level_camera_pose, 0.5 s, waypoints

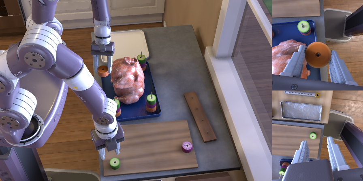R -89 1061 641, 0 100 0, -92 1 -39, 40. L -145 1162 1125, -2 93 -38, -99 2 12, 49. Base. Camera 2195, 0 76 65, 100 0 0
R478765410500600500408501461040 L464791531498593462401502512049 B500500500

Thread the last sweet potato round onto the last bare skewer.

R478765411 L458797566490593465404501529046
